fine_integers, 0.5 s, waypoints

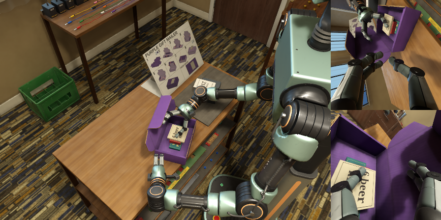R 492 -18 918, 47 80 -38, 67 -5 74, 95, tips 0 -55 146, 12 57 147, -12 57 147. L 488 199 971, 23 -87 -44, -12 43 -90, 11, tips 0 15 145, 12 -14 147, -12 -14 147. Base. Camera 305 752 2010, 17 -62 -77, -96 -27 0
49230,-1751,91790,-14292,-21189,-17183,9454,0,-5465,14613,1151,5707,14679,-1152,5691,14670,48802,19909,97127,-3425,25353,-15758,1149,0,1467,14544,1152,-1385,14679,-1151,-1399,14668,0,0,0

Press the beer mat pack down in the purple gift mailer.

48943,-1858,90720,-14299,-21368,-17073,12555,0,-8551,13684,1151,5744,14674,-1151,6118,14601,57358,19036,94617,-4036,25753,-14738,1141,0,1493,14552,1151,-1358,14696,-1152,-1404,14694,-4,11,0
